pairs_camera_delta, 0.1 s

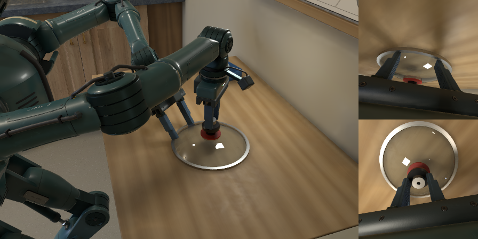R 83 0 829, 2 82 57, -40 53 -75, 34. L 7 23 902, 47 86 22, 55 -48 68, 70. Base. Camera 551, -1 -83 -56

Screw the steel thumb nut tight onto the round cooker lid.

R: position x=+0 y=+0 z=+0 rotation rx=-0.4 ry=-24.2 rz=-16.7 | L: position x=+1 y=+3 z=+3 rotation rx=+0.4 ry=-0.2 rz=+0.1 grip=-1 | base forward=+0 left=+0 turn_left=+0.0
